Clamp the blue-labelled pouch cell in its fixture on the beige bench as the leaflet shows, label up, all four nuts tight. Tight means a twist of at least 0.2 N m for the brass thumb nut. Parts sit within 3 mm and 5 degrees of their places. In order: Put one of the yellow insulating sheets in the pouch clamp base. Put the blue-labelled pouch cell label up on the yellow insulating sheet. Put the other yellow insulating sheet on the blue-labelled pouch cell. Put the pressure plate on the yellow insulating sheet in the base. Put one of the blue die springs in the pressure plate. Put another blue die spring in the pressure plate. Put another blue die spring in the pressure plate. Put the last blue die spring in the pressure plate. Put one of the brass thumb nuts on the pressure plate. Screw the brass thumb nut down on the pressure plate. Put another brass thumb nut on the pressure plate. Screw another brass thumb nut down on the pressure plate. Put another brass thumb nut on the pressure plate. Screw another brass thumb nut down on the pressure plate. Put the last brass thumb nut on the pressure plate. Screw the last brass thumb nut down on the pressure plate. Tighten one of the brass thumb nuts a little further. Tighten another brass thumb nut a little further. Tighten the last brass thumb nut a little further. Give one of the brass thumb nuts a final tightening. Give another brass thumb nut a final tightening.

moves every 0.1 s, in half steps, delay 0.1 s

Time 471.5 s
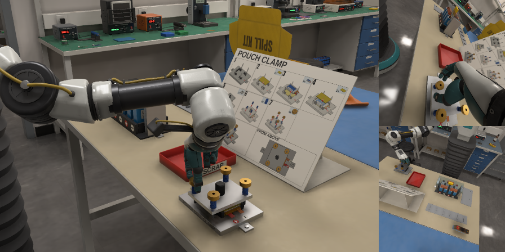C523 R501608429500600499487501599041t515518624i523575625m506575625r490540566l478539560e429550410

hold
Rt500505500i500496500m500495500
hold
Rt500505500i500496500m500495500
Rt500504500i500496500m500495500
Rt500504500i500496500m500495500
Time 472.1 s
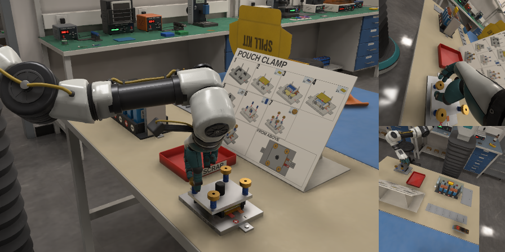C523 R501609429500600499487501599032t515523624i523571625m506570625r490540566l478539560e429550410

Rt500504500i500496500m500495500
Rt500504500i500496500m500495500
Rt500505500i500496500m500495500
Rt500505500i500496500m500495500
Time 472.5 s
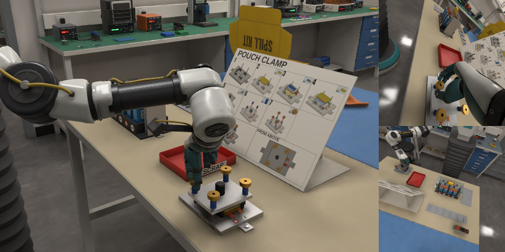C523 R501608429500600499487501599022t515528625i523566625m506564625r490540566l478539560e429550410

Rt500499500i500496500m500500499
Rt500507498i500498499m500496498
Rt502521493i499492497m499490495r500500498l501501498
Rt503532487i498487495m499485493r500500497
Rt502525491i498490497m499488495l501500497
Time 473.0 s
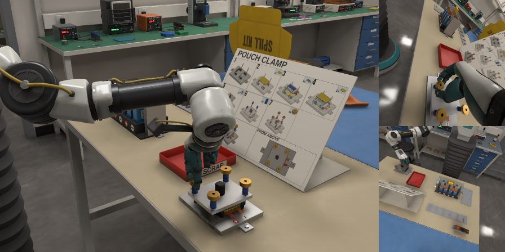C523 R501609429500600499487501599017t515530624i524563625m506562625r490540564l479540558e429550410

Ri498490497r500500497l501500497
Rr500500497
Rr500500497l500500498
Rr500500497l500500498
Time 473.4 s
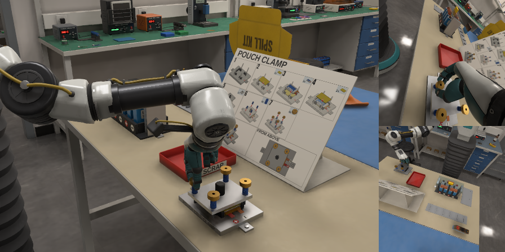C523 R501609429500600499487501599017t515531624i523563625m506562625r490540560l479540555e429550410

hold
Rr500501497l500501498
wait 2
R494494504r499501498l500501498
hold
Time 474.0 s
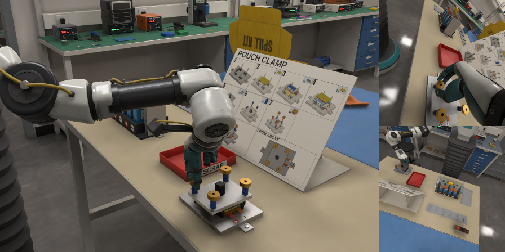C523 R501609429500600499487501599017t515530624i523563625m505562625r490541557l479541552e429550410

Rt502526490i499489496m500488495r499501499
Rt503529488i498487495m500486494r500502499
Rt504534485i498485495m500484493
R496494502502508500500
R496494502502518500500
